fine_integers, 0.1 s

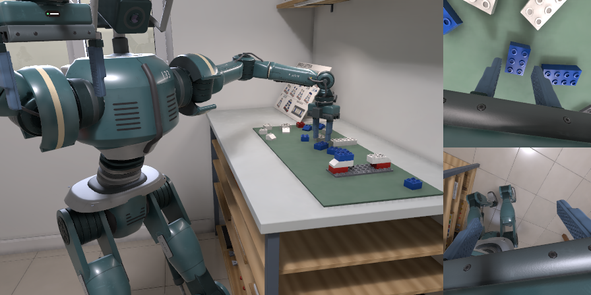R 314 -273 1194, 0 0 -100, 0 -100 0, 110. L 227 677 894, 0 -1 -100, 99 -17 0, 45. Base. Camera 827 -465 1266, -67 68 -31, 72 69 -4
31449,-27257,119406,-31403,12,-15,11000,22733,67730,89425,23933,20235,-131,4462,0,0,0

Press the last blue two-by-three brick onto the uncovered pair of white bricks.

31456,-27262,119372,-31406,12,-12,11000,22624,67854,89101,23851,20374,-119,4463,-10,7,0
